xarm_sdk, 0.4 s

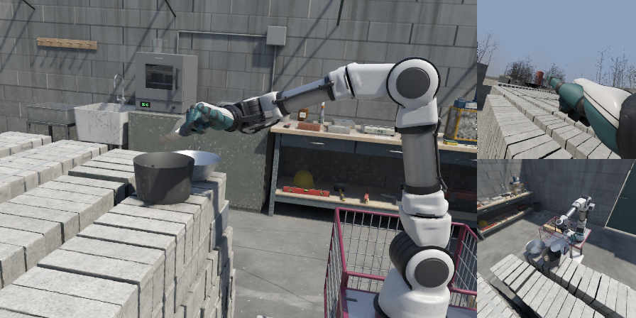R 414 -643 1298, 77 -18 -61, 40 -61 68, 0, tips 70 93 80, 22 41 62, 6 39 53, -12 41 47. Camera 1179 -399 1481, -95 -17 -26, -20 98 7
arm.set_servo_cartesian([414.2, -643.0, 1298.5, 132.0, -23.6, 57.2])
arm.set_gripper_position(0)
arm.move_thumb(69.6, 92.6, 79.7)
arm.move_index(22.1, 41.3, 62.2)
arm.move_middle(5.6, 39.4, 53.2)
arm.move_ring(-12.0, 40.8, 46.7)

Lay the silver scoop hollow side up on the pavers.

arm.set_servo_cartesian([537.1, -684.5, 1240.4, 142.2, -13.5, 38.1])
arm.move_thumb(64.0, 95.9, 79.3)
arm.move_index(22.2, 42.9, 59.5)
arm.move_middle(5.4, 42.6, 53.8)
arm.move_ring(-12.4, 43.0, 46.8)
